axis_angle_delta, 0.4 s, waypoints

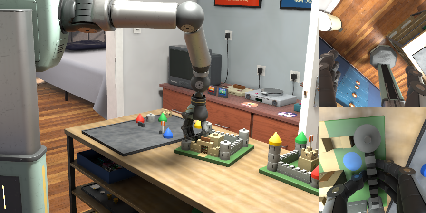R 266 -611 45, 5 6 -100, 49 87 8, 10, tips 0 -16 144, 23 12 146, 0 12 146, -23 12 146. L 499 253 424, 0 0 -100, 0 -100 0, 126, tips 0 76 145, 23 -74 147, 0 -74 147, -23 -74 147. Base. Camera -1347 -641 613, 96 10 -26, 11 -99 1

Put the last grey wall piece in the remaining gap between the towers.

right position: 0.0 0.0 0.1; gripper: 1.3; thumb: 0.0 -0.1 0.0; index: 0.0 0.2 0.0; middle: 0.0 0.2 0.0; ring: 0.0 0.2 0.0
left position: 0.0 -0.1 0.0; rotation: 0.06 -0.88 0.47 0.1
base: 0.0 0.0 0.0
